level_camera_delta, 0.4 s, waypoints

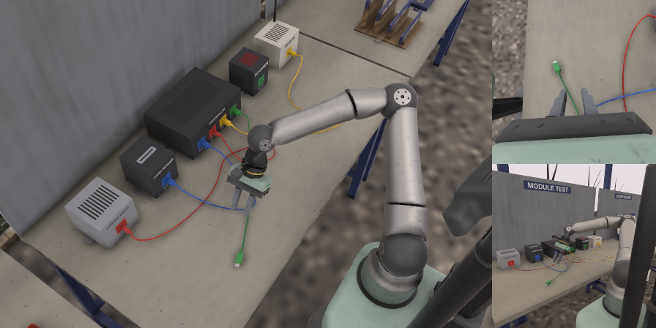R -9 1113 695, -25 88 -41, -85 0 52, 29. Camera 1217, 0 79 61, 100 -1 0

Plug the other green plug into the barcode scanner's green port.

R497546401496464501500
